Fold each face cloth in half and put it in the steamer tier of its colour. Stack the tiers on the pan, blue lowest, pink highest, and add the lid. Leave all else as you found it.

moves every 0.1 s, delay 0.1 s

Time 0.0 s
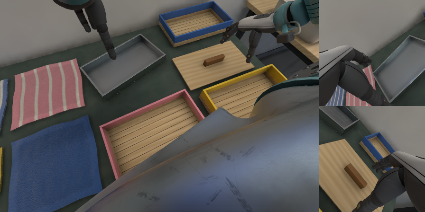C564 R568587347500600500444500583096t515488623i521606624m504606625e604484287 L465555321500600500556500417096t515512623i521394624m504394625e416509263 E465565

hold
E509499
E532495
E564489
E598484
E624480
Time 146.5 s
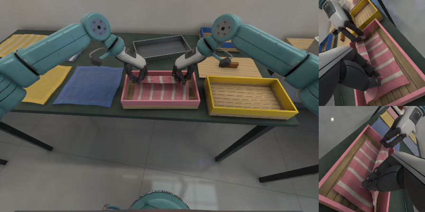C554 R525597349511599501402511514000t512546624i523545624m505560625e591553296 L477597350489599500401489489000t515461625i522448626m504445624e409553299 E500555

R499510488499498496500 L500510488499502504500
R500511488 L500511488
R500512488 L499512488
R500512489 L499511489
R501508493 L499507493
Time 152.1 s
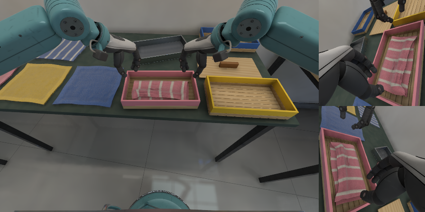C554 R527578343500600500439500580029t515524624i521569626m504569625e604545289 L474578345500600500437500422030t515476624i521431625m504431625e395545293 E500555

R501493500500515500500 L499494500500485500500
R501494500500514500500 L499493500500486500500
R501495500500514500500 L500494500500486500500
R501495500500514500500 L500495500500486500500
R500495501500513500500 L499496500500487500500
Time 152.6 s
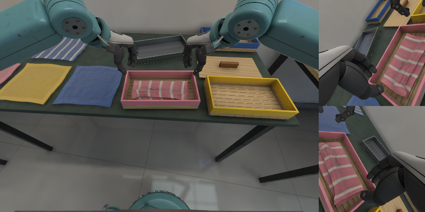C554 R527574343499600500463500593029t515524624i521569626m504569625e602542291 L473574345500600500460500409030t515476624i521431625m504431625e397543295 E500555

R500496500500513500500 L499496500500487500500
R500497500500512500500 L499496500500487501500
R501497500500512500500 L500497500500488501500
R501497500500511499500 L500498500500489500500
R500497500500510499500 L500498500500490500500
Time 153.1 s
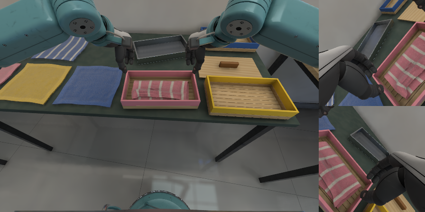C554 R528572344500600500484500599029t515524624i521569626m504569625e599541293 L473572345500600500481500402030t515476624i521431625m504431625e401542297 E500555

R500498500500510500500 L499498500500490500500
R500499500500509500500 L499498500500491500500
R500499500500508500500 L500498500500492500500
R500499500500507500500 L500499500500493500500
R500499500500504500500 L500500500
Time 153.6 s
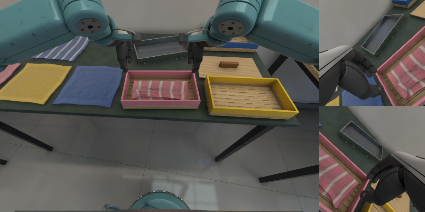C554 R528572344500600500500500600029t515524624i521569626m504569625e596540295 L473571345500600500497500400030t515476624i521431625m504431625e404541299 E500555

hold
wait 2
B500501500
B500505500
B501510500
B502515499
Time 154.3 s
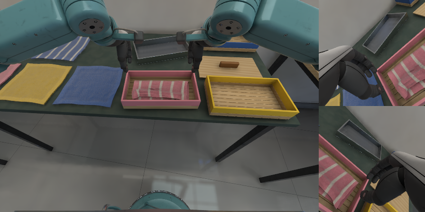C554 R528571344500600500501500600029t515524624i521569626m504569625e594540296 L472571345500600500498500400030t515476624i521431625m504431625e403541299 E500555

B502520499
B502525499
B502531499
B503535499
B504539499
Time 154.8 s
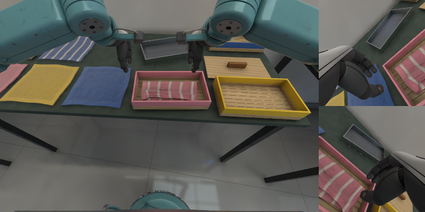C554 R528571344500600500501500600029t515524624i521569626m504569625e593540296 L473571345500600500498500400030t515476624i521431625m504431625e402541299 E500555

B504544499
B504548499
R499500500 B505552498
B505555498
B505558498
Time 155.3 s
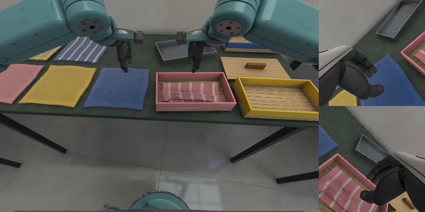C554 R528571344500600500501500600029t515524624i521569626m504569625e592540296 L473571345500600500498500400030t515476624i521431625m504431625e401541299 E500555

B506561498
B506564498
B506567498
B506569498
B506570498
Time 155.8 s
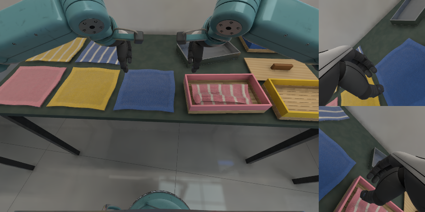C554 R528572344500600500501500600029t515524624i521569626m504569625e592540296 L473572345500600500498500400030t515476624i521431625m504431625e400541299 E500555

B506572498
B507573498
B507573498
B507573498
B507573497
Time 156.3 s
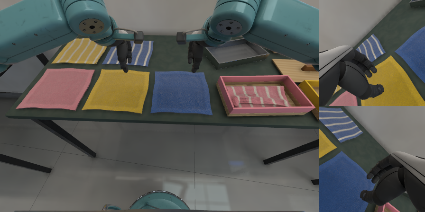C554 R528572344500600500501500600029t515524624i521569626m504569625e592540296 L473572345500600500498500400030t515476624i521431625m504431625e400541299 E500555

B507573497
B506572498
B506571498
B506570498
B506568498
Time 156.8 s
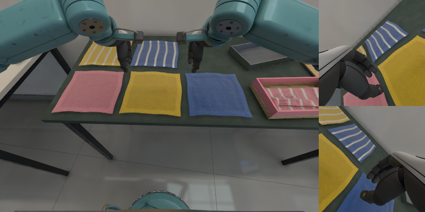C554 R528571344500600500501500600029t515524624i521569626m504569625e592540296 L473571345500600500498500400030t515476624i521431625m504431625e400541299 E500555

B506565498
B506562498
B506559498
B505556498
B505553498
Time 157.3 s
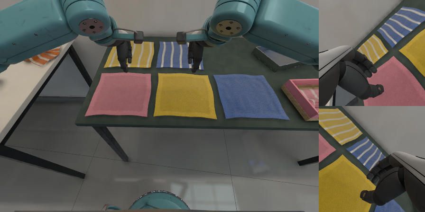C554 R528571344500600500501500600029t515524624i521569626m504569625e593540295 L473572345500600500498500400030t515476624i521431625m504431625e401541299 E500555

B504549499
B504545499
B504541499
B503537499
B503532499
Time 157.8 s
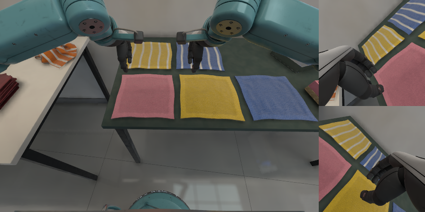C554 R528571344500600500501500600029t515524624i521569626m504569625e594540295 L473572345500600500498500400030t515476624i521431625m504431625e402541299 E500555

B502527499
B502522499
B502517499
B501512500
B500506500
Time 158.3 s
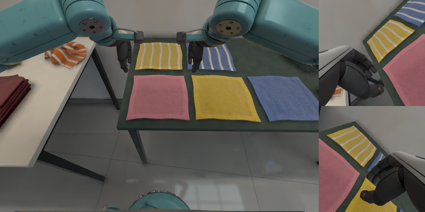C554 R528571344500600500501500600029t515524624i521569626m504569625e596540295 L473572345500600500498500400030t515476624i521431625m504431625e404541299 E500555

hold
hold
hold
hold
R498509502 L503509502
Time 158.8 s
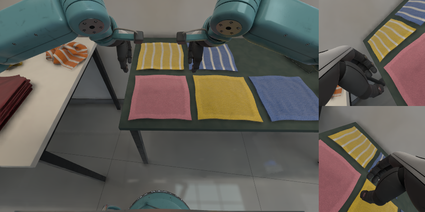C554 R528572344500600500501500600029t515524624i521569626m504569625e595540295 L473572345500600500498500400030t515476624i521431625m504431625e404541299 E500555

R497519505 L507518504
R496527507 L510526506
R496530507 L510530507
R496534506 L509534506
R496537505500501500500 L508537505
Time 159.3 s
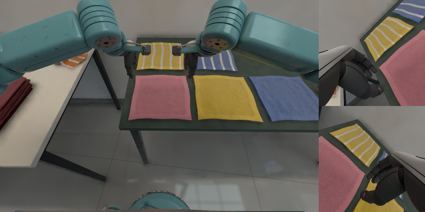C554 R526581346500600500501500600030t515524624i521569626m504569625e594546296 L476581347500600500498500400030t515476624i521431625m504431625e407546299 E500555

R497538503e497516498 L506538503e504516499
R499537502 L503537502
R500535501 L501535500
R500533500 L500534500
R500529500 L500529500
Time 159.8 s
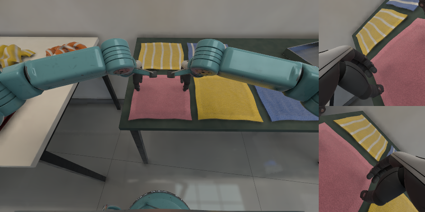C554 R525603348500600500502500600030t515524624i521569626m504569625e593557294 L479603349500600500498500400030t515476624i521431625m504431625e409557298 E500555

R500523500 L500523500
R500513500 L500513500
L500505500
hold
hold
